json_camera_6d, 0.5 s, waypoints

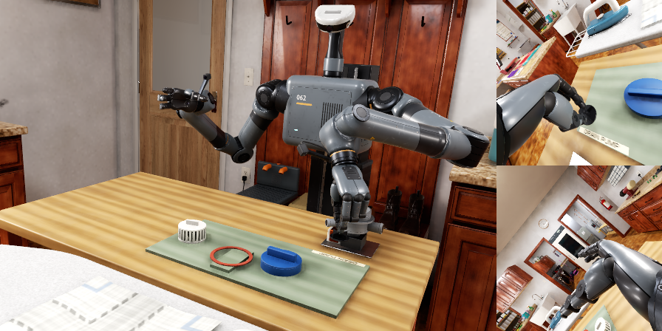R -187 -201 1250, 34 20 -92, -93 -5 -35, 96, tips 17 -13 122, 29 106 123, 6 107 125, -18 107 121. L 210 135 951, -6 97 24, -25 -24 94, 2, tips 16 -33 123, 24 -56 125, 6 -45 64, -13 -42 57. Base. Camera 455, 6 -97 -24
{"right": {"position": [-0.187, -0.201, 1.250], "rotation": [0.119, -0.978, -0.169, -0.934, -0.052, -0.353], "gripper": 0.096, "thumb": [0.017, -0.013, 0.122], "index": [0.029, 0.106, 0.123], "middle": [0.006, 0.107, 0.125], "ring": [-0.018, 0.107, 0.121]}, "left": {"position": [0.210, 0.135, 0.951], "rotation": [-0.967, -0.001, -0.255, -0.247, -0.243, 0.938], "gripper": 0.002, "thumb": [0.016, -0.033, 0.123], "index": [0.024, -0.056, 0.125], "middle": [0.006, -0.045, 0.064], "ring": [-0.013, -0.042, 0.057]}, "base": [0.000, 0.000, 0.000]}

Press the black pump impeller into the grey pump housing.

{"right": {"position": [-0.187, -0.202, 1.250], "rotation": [0.119, -0.978, -0.169, -0.934, -0.052, -0.353], "gripper": 0.096, "thumb": [0.017, -0.013, 0.122], "index": [0.029, 0.106, 0.124], "middle": [0.006, 0.107, 0.125], "ring": [-0.018, 0.107, 0.121]}, "left": {"position": [0.260, 0.049, 1.021], "rotation": [-0.886, 0.056, -0.460, -0.459, -0.237, 0.856], "gripper": 0.000, "thumb": [0.019, -0.043, 0.121], "index": [0.023, -0.046, 0.121], "middle": [0.006, -0.045, 0.063], "ring": [-0.013, -0.041, 0.058]}, "base": [0.000, 0.000, 0.000]}
